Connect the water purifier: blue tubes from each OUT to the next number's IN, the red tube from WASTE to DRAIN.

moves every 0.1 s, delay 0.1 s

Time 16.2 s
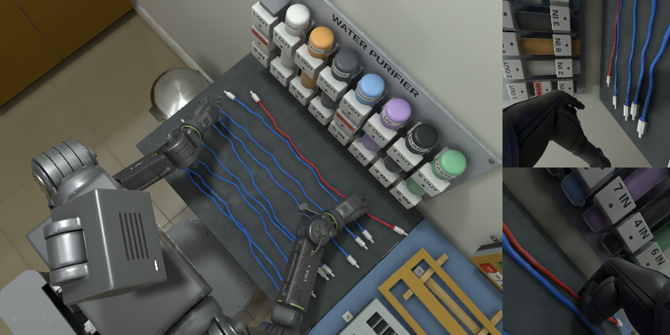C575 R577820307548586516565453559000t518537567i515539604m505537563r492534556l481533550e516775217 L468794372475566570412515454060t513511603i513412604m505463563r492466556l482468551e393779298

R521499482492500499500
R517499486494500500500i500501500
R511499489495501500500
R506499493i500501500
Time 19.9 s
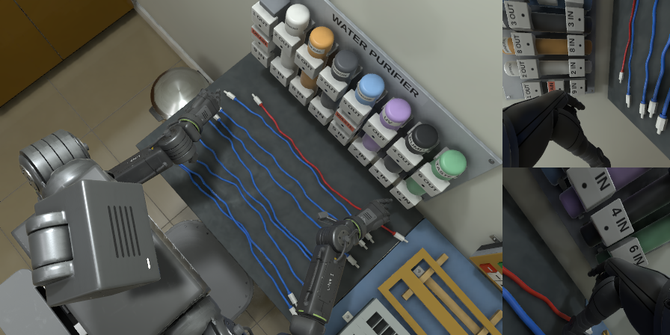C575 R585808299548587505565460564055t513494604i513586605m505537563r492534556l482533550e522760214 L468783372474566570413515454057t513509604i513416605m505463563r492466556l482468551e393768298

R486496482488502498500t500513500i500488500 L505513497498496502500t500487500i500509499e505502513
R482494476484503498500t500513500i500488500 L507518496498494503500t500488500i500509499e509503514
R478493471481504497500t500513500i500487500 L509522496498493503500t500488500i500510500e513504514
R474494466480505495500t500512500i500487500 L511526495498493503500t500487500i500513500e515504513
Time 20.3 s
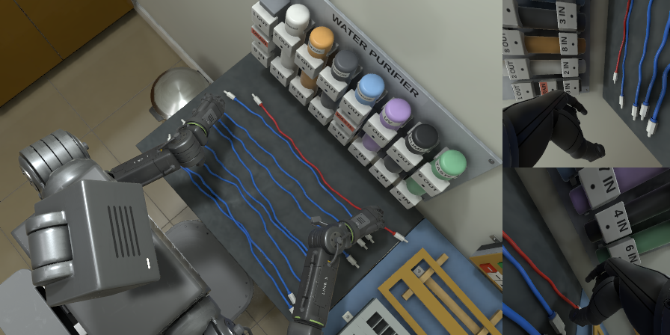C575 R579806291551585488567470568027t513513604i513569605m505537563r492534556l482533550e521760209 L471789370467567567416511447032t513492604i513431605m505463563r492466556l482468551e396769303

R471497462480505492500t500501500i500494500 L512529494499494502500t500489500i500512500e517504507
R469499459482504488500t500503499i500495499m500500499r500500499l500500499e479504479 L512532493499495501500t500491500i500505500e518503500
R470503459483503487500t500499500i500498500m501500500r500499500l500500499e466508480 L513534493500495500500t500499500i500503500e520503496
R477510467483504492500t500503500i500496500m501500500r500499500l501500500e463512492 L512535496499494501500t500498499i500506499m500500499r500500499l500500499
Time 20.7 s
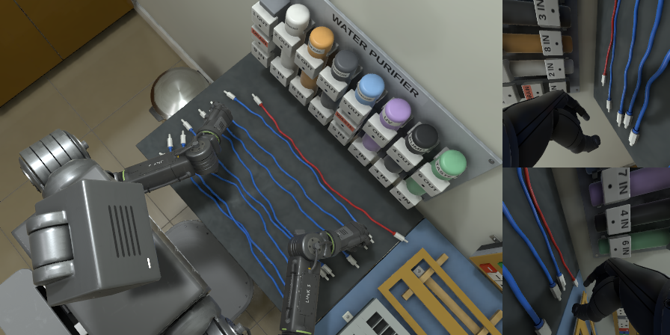C575 R569805276559574467567478571018t513518604i513561605m505537562r492534555l482533550e514761202 L475801368461567563420508441017t513481605i513440605m505463563r492466556l482468551e402770304

R486517479482505499500t500500501i500499500m500500501r500500501l501500500e468515508 L511534499497494503500t500499500i500503500
R495519492484506504500t500506499i500494499m499500499r500501499l500500499e477514520 L509529503496494504500
R500518500488506507500t500501500i500500501m499500500r500501500l500501500e483513525 L507522504496494504500t500494499i500505499m500500499r500500499
R502513503492505507500t500505499i500496500m500500499r500500499e487509523 L504514503497495503500t499500500i499500500m500500501r500500501
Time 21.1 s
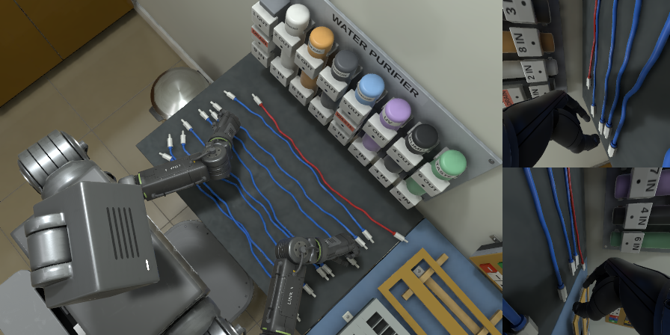C575 R566811271556567451571491570014t513521604i513558605m505537562r492534555l482533549e506764204 L478811368454567559423504436014t513480604i513443605m505463562r492466555l482468550e409771304

R501509503495503505500t500499500i500501500m500500501r500500501l500500501e491507518 L502508501498497502500t500496499i500504499m500500501r500499500
R500503501497501503500e495504510 L500503500t500501501i500497501r500500501
R499501500
hold
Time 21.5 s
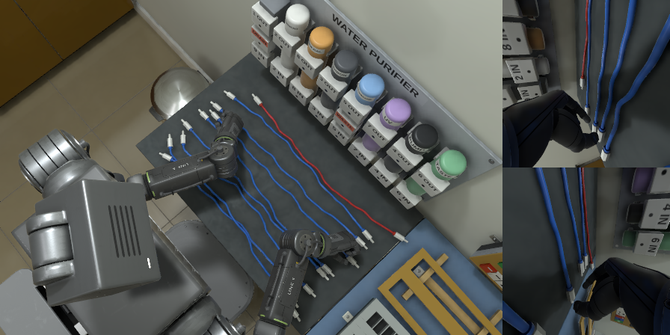C575 R567814271550567445574500567013t513521604i513558605m505536563r492534556l482533550e502767210 L479814369450567555426500433011t513478604i513445605m505464562r492466555l482468550e414771304

hold
hold
L503501498t500496499i500504499
L506502495t501491498i501508498m500500499r500500499l500499499
R500504500 L508506494499500500500t500497499i500503499m500499500r500499500l500499500
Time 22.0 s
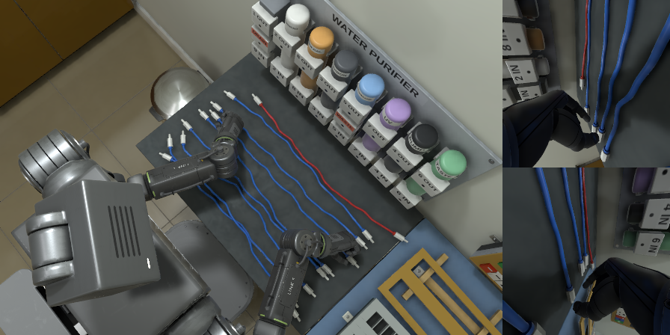C575 R567814271550567445574500567014t513520604i513558605m505536563r492534556l482533550e502767211 L480814369450567555426500433010t513477604i513445605m505464562r492466556l482468550e414771304

R501509500500501499500e494502506 L508509493t500495499i500505499m500500499r500500499
R501512500e491503508 L506511496t500493498i501507498m500500497r500500497l500500498
R500512499e490503508 L502512498t500491498i501509498l501500498
R499510499e493502505 L499510499t499504501i499495501m500500501r500500501l500500501
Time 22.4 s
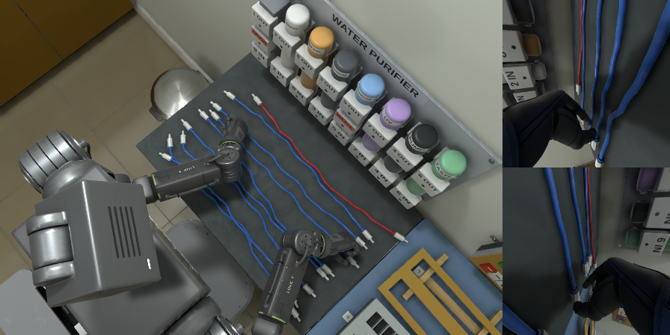C575 R567817271550567445574500567014t513520604i513558605m505536563r492534556l482533550e501768212 L483817367450567555426500433000t513469603i514453603m505463560r492466554l482467548e417771304

R499507500 L499506499m500500502r500500502l500500501
R499504500 L499503499t500509502i499492502
Lt501507502m500500501r500500501l500500501
L499501500t502507502
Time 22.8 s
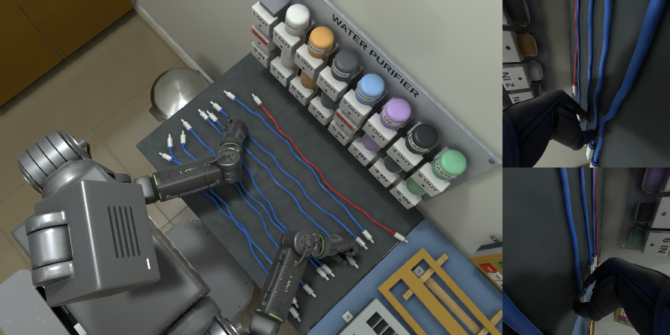C575 R567820271550567445574500567014t513520604i513558605m505536563r492534556l482533550e499768214 L483820366450567555426500433005t511472603i513447605m505463562r492466555l482467549e418771304

hold
Lt503506502
hold
Lt504505501
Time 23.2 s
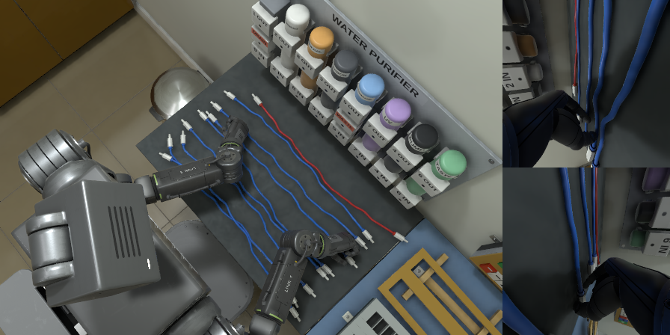C575 R567820271550567445574500567014t513520604i513558605m505536563r492534556l482533550e499768214 L483820366450567555426500433007t510474604i513447605m505463562r492466555l482467550e418771304

hold
Lt505505501
Lt505510501i499495500
Lt506517500i500490500
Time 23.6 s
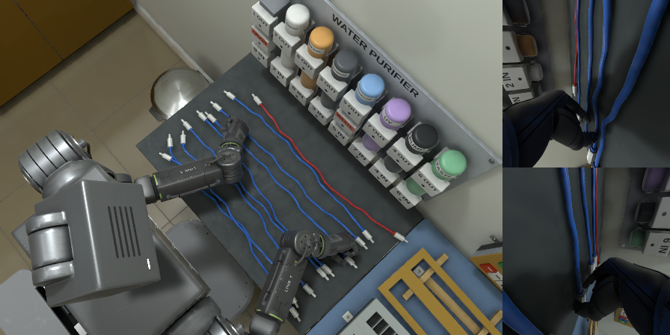C575 R567820271550567445574500567014t513520604i513558605m505536563r492534556l482533550e499768214 L483820367450567555426500433008t511475604i513446605m505463562r492466555l482467550e418771304

Lt507519500i500490500
Lt507518499i500493500
hold
hold
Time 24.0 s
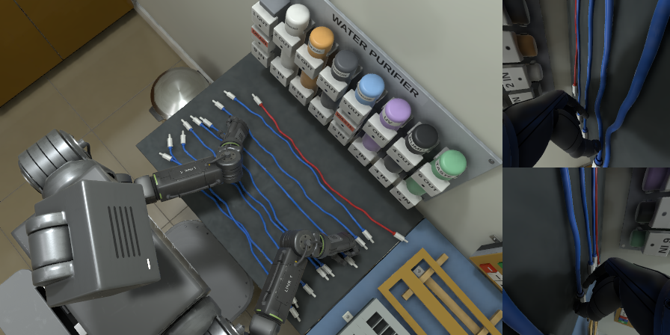C575 R567820271550567445574500567014t513520604i513558605m505536563r492534556l482533550e499768214 L483820367450567555426500433027t512490604i513436605m505463562r492466555l482467550e418771304

Lt507506500
Lt507503501
Lt507502501
Lt507500501
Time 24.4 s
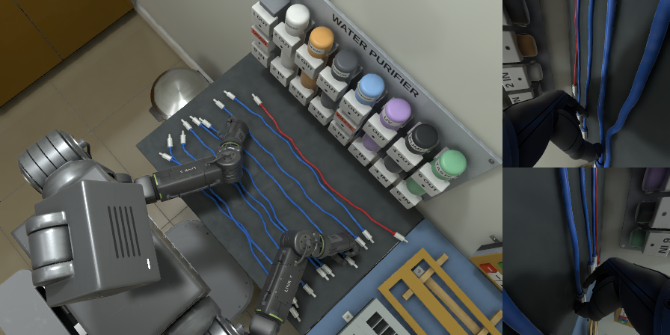C575 R567820271550567445574500567014t513520604i513558605m505536563r492534556l482533550e499768214 L483820367450567555426499433030t512492604i513436605m505463562r492466555l482467550e418771304

Lt507499501
Lt507499501
L498499500t507498501
L498493501t507497500
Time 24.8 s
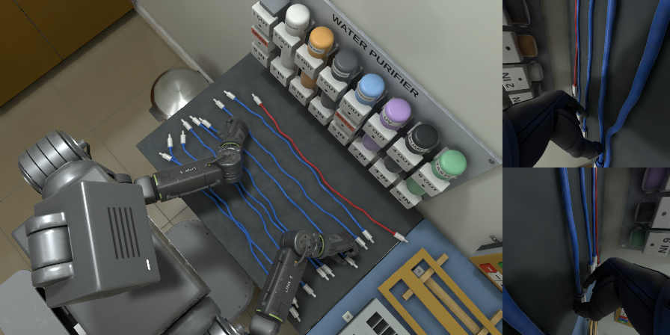C575 R567820271550567445574500567014t513520604i513558605m505536563r492534556l482533550e499768214 L483819366450567555426499433029t512491605i513436605m505463562r492466555l482467550e418771304

L496488503t507496500
L490487508t505496500
L484489513t500496500
L480491517t495498500
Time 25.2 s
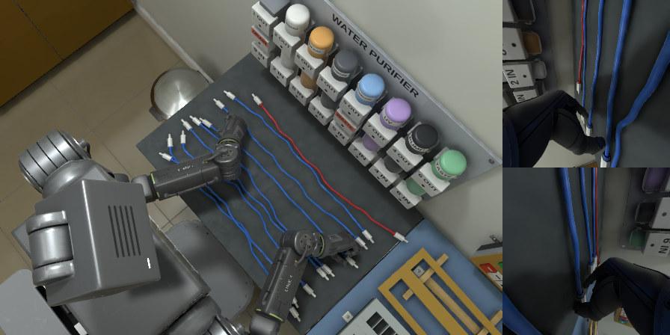C575 R567820272550567445574500567014t513520604i513558605m505536563r492534556l482533550e499769214 L481816368450567555426499433026t519487605i513436605m505463562r492466555l482467550e417771304

L482493516t494499500
L488495510
L495498504
hold
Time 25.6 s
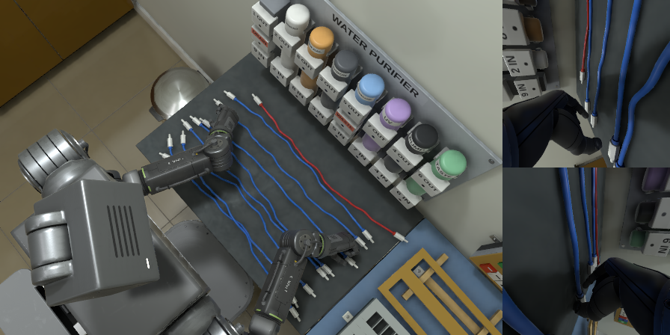C575 R567820272550567445574500567014t513520604i513558605m505536563r492534556l482533550e499769214 L476814373450567555426500433024t513486605i513436605m505463562r492466555l482467550e412771306

hold
hold
L495500502500498500500t500495500i500504500
L490500505500497500500i500505500
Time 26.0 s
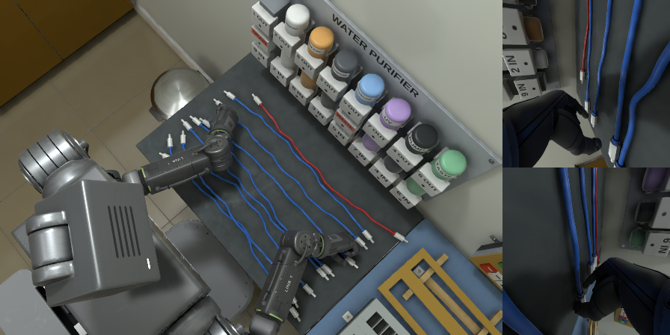C575 R567820271550567445574500567014t513520604i513558605m505536563r492534556l482533550e499768214 L476814373450567555426500433024t513486605i513436605m505463562r492466555l482467550e412771306

L485501508500495500500t500494500
L483501510500495500500t500497499
L480502512500494500500t500493498i500506499m500500499r500500499l501500499
L477502514500493500500t500499500i500501500m500500501r500499500l501500500
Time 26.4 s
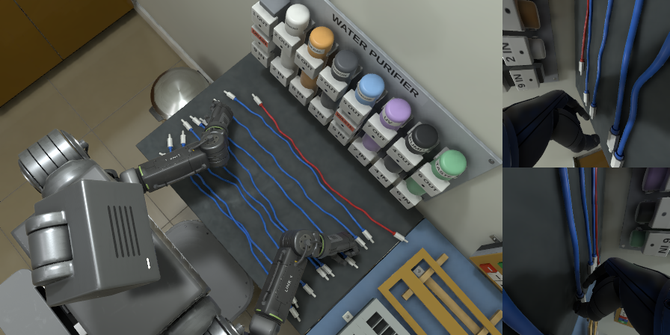C575 R567820271550567445574500567014t513520604i513558605m505536563r492534556l482533550e499768214 L470814377447567551430499428014t513479604i513441605m505463562r492466555l482467550e410771307

L478504513500493500500t500496499i500504499m500500499r500500499l500500499
L482507511500494500500t500502501i500499501m500500501r500500501l500500501
L489510506500496500500
L494512503
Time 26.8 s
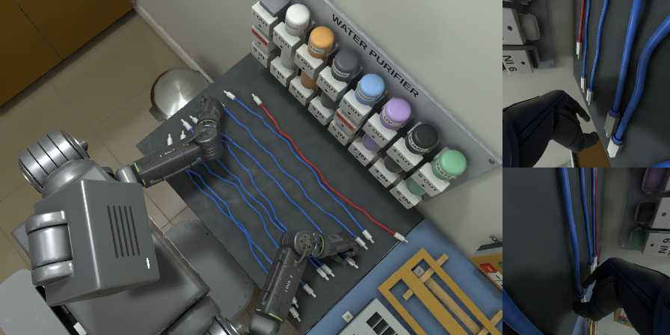C575 R567820272550567445574500567014t513520604i513558605m505536563r492534556l482533550e499768214 L463817381443567547436499423013t513478604i513442606m505464562r492466556l482467550e408771308

L498510501
L499507499
L497503496
L494501493
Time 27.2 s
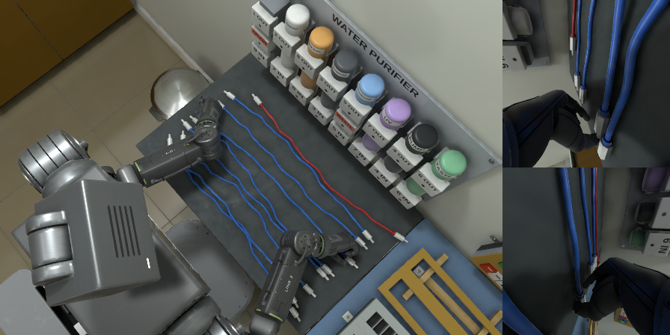C575 R567820272550567445574500567014t513520604i513558605m505536563r492534556l482533550e499768214 L463820381443567547436499423014t513479605i513442606m505464562r492466556l482467550e409771308

L493500492
L492500491
L492500491
L492500491t500501500
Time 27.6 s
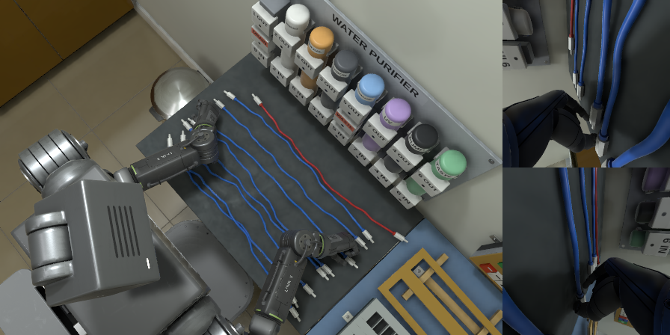C575 R567820271550567445574500567014t513520604i513558605m505536563r492534556l482533550e499768214 L461820378443567547436499423014t512479605i513442606m505464562r492466556l482467550e407770306

L492500491
L493500491
L494499494
L497497497
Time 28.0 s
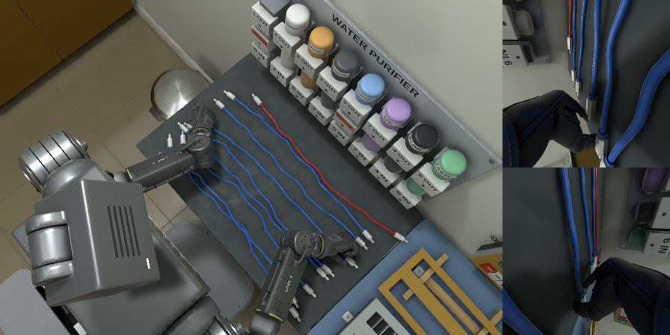C575 R567820271550567445574500567014t513520604i513558605m505536563r492534556l482533550e499768214 L458820375443567547436499423014t512479605i513442606m505464562r492466556l482467550e403770304

L499491500t501501500i500500499
L502486500
L508487496
L514490490t500499500
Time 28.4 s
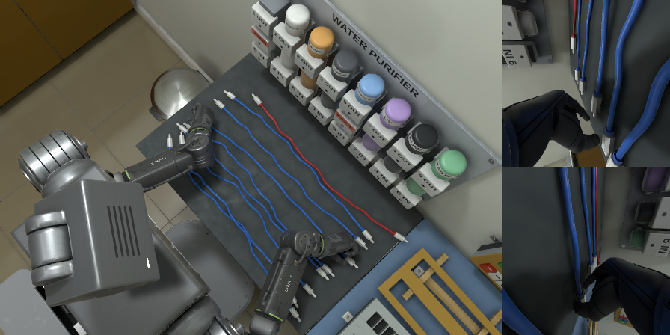C575 R567820272550567445574500567014t513520604i513558605m505536563r492534556l482533550e499769214 L459817375443567547436499423015t513480605i513442605m505463563r492466556l482467550e403770303

L519494487
L521495485
L521496485
L520496486
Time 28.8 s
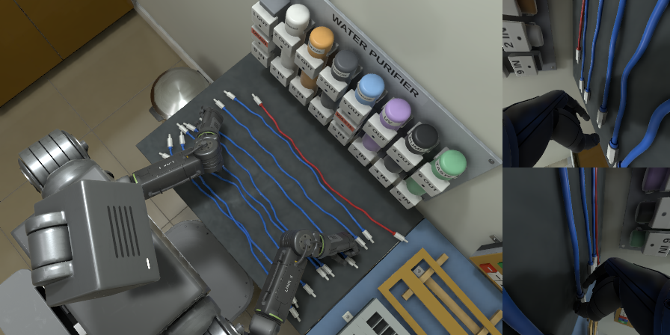C575 R567820271550567445574500567014t513520604i513558605m505536563r492534556l482533550e499769214 L465815371443567547436499423014t513479605i513442605m505463563r492466556l482467550e407771301

L513497491
L506498495
hold
hold
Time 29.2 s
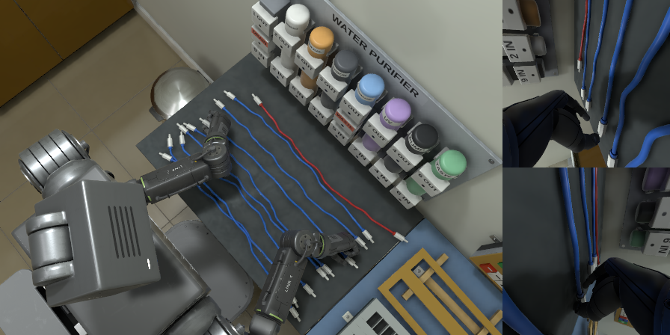C575 R567820271550567445574500567014t513520604i513558605m505536563r492534556l482533550e499768214 L470814368443567547436499423014t513479605i513442605m505463563r492466556l482467550e412771300

hold
hold
L499505500
L499509500e499500505
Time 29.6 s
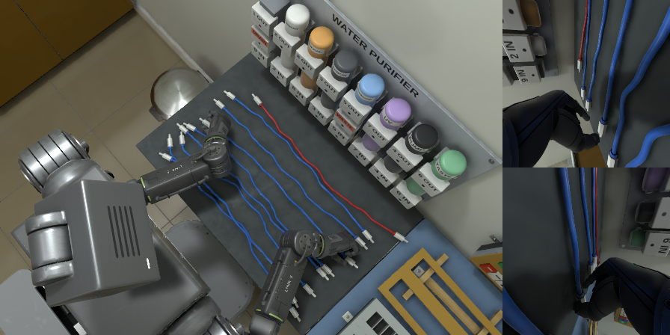C575 R567820271550567445574500567014t513520604i513558605m505536563r492534556l482533550e499768214 L470814368443567547436499423014t513479605i513442605m505463563r492466556l482467550e412771300

L498513500
L499513500
L499511500
L499507500
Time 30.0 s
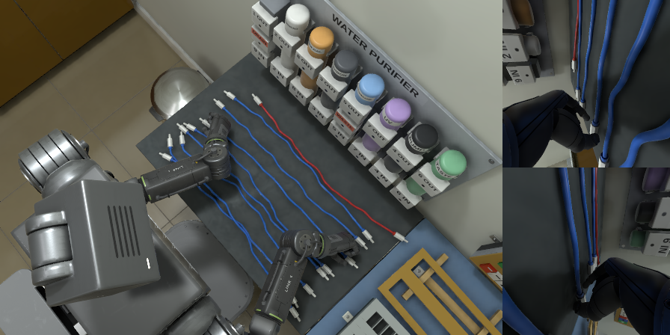C575 R567820272550567445574500567014t513520604i513558605m505536563r492534556l482533550e499768214 L470818368443567547436499423014t513479605i513442605m505463563r492466556l482467550e412771301

hold
L499501500
hold
hold
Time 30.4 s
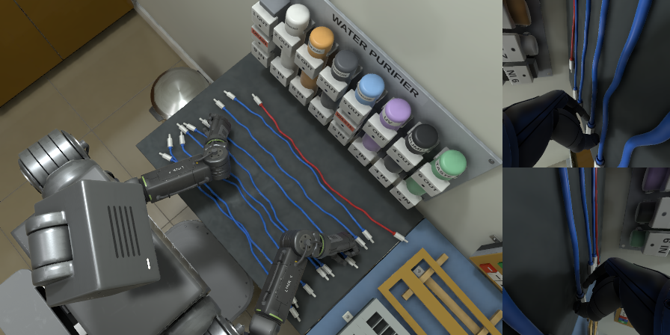C575 R567820271550567445574500567014t513520604i513558605m505536563r492534556l482533550e499768214 L470820368443567547436499423014t513479605i513442605m505463563r492466556l482467550e412771302

R499499499t500502500i500499500 Lt500497500i500501500
R498499499t500504500i500497500 Lt500495500i500503500
R497499499 L499499499
R497499499t500504500i500497500 Lt500496500i500503500
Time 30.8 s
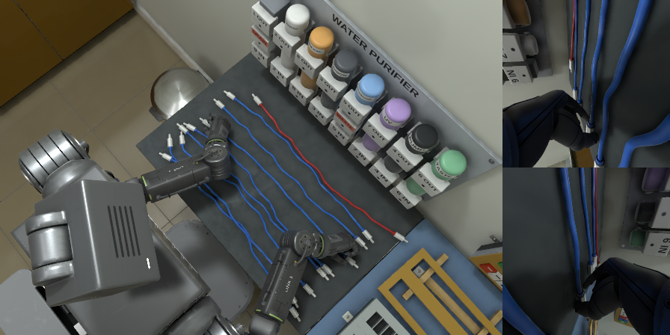C575 R567820271550567445574500567010t513523604i513556605m505536563r492534556l482533550e499768214 L470820368443567547436499423009t513475605i513444605m505463563r492466556l482467550e412771302

R497499499i500497500 Lt500496500i500503500
R497499498t500503500i500497500 L500499499t500496500i500503500
Rt500503500i500497500 Lt500496500i500503500
Rt500503500i500497500 Li500502500
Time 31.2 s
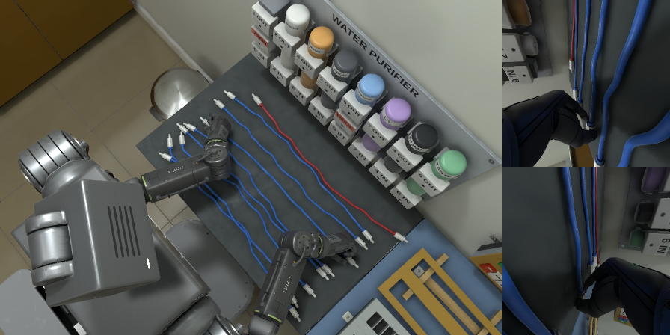C575 R566820271550567445574500567006t513526604i513553605m505536563r492534556l482533550e498768213 L470820368443567547436499423005t513472605i513446605m505463563r492466556l482467550e412771301

Rt500503500i500496500 Lt500495498i500504499m500500499r500500499l500500499
R499499500t500501500i500499500 Lt500490496i501509497m500500497r500500497l500500498
Rt500506498i501494498m500500498r500500498l500500499 Lt501487495i502513495
R499498500t501511496i502489496m500500497l501500498 Lm500500497l501500498
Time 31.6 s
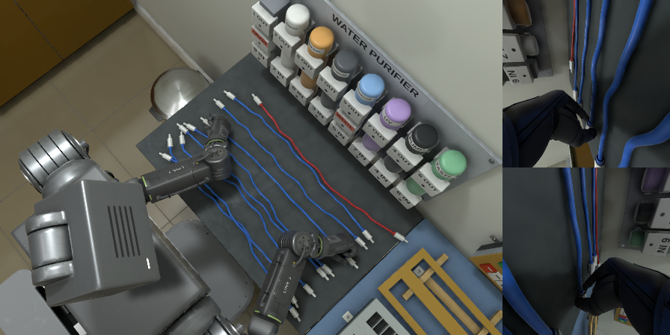C575 R566819271550567445574500567005t513527605i513553606m505536563r492534556l482533550e498768213 L470820368443567547436499423003t513470604i513447605m505463561r492466554l482467549e412771301

R500494500501499499500t501513495i502487495r500500497 L500495500502501498500i502513496m500500497r500500498l501500498
R500489501503498498500t501513496m500500497l501500498 L500489500503503497500i502512496r500500498
R501482502504496496500m500500497r500500498l501500498 L501481501505505495500m500500497r500500498l500500498
R501476502505495494500r500500498 L502475501507508494500
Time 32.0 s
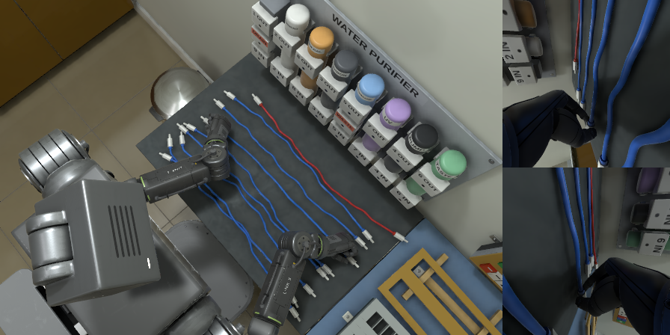C575 R567816272553567448573496568003t513528604i513551605m505537559r492534553l483533548e498768211 L470816368446568550434504425002t513470604i513447605m505463557r492466552l483467547e410771301

R500472502506493493500m500500497r500500498l500500498 L501470500509510492500m500500497r500500498l500500498
R497472500508492493500 L500465499510513490500e465496508
R495474498508491493500m500500497r500500498l500500498 L497463496510515488500e458493511
R491478496508490493500 L495463494509516487500m500499498r500499498l500499498
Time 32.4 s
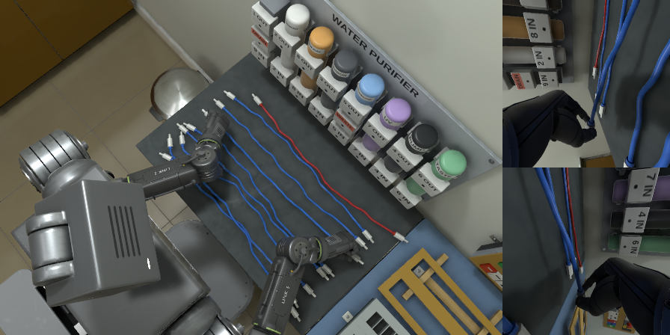C575 R567808272561566457567486573003t513529604i513551605m505537556r492534551l482533546e498767206 L471806368460567563427517434002t513470604i513447605m506463554r492466550l482467545e403770302

R489480497508490494500 L495464493509517487500
R487480498508490494500m500501498r500501498l500501499 L495464494509517487500
R484478503508490494500 L496464497508518487500
R480477509509490493500 L497464500507518487500t502487496r499499499l500499499
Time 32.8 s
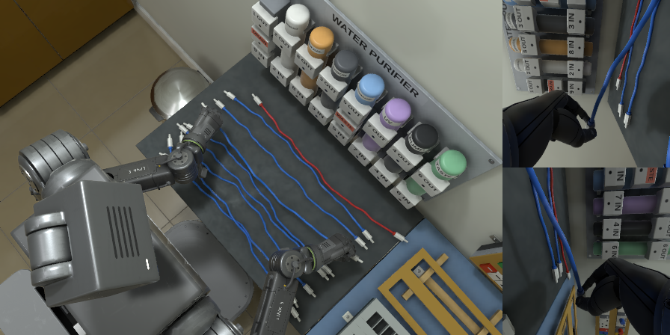C575 R563799272572564474554472579003t513529604i513551605m505538553r492534549l482534544e497763194 L471792367488563576419538456003t513470604i513447605m506462553r492466548l482466543e383765307

R476475516509490493500e495496489 L499464504506518486500
R473473522509490493500t502513496r499501499l500501499e495498494 L500465507505518486500
R470471527509490494500 L502465509504518486500
R467470531509489494500 L503465511503518486500e475477529
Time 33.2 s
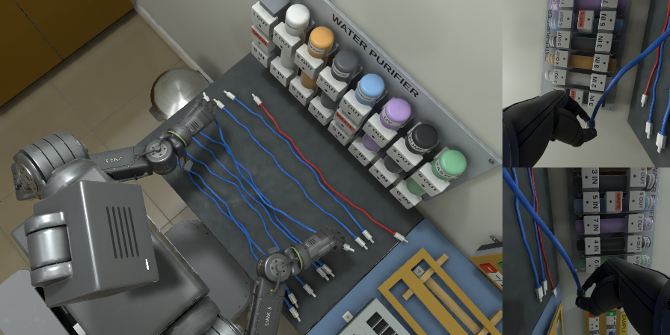C575 R554790280579560490541459582003t513529604i513551605m505538553r491535548l482535543e495762192 L472779369516558580419554477003t513470604i513447605m506462553r491465547l482465543e372757315

R465471535509488495500 L503465512502519487500
R463474539509487495500 L503465512502519488500
R462480543509485497500 L503467512501519489500
R461485546508483498500 L503469511501519491500
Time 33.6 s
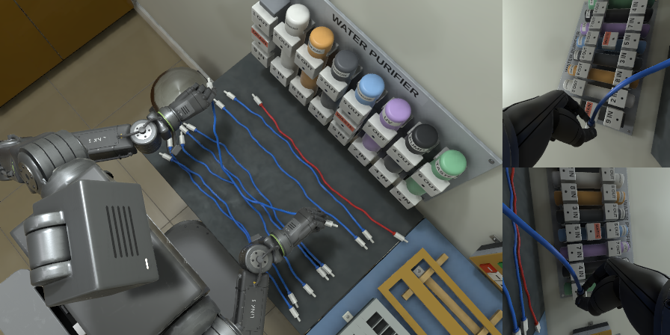C575 R543781292583556506528450582003t513529604i513551605m505538553r491535547l482535543e492764195 L473768372539553575424565494003t513470604i513447605m506462553r491465547l482465543e366751323

R461492548506481500500e504508521 L503472509500519493500
R462498549504480501500e508508524 L503475508499518495500
R463504550503479503500e510507526 L502479507498517498500
R464508550502479504500e510506529 L502481507498517499500
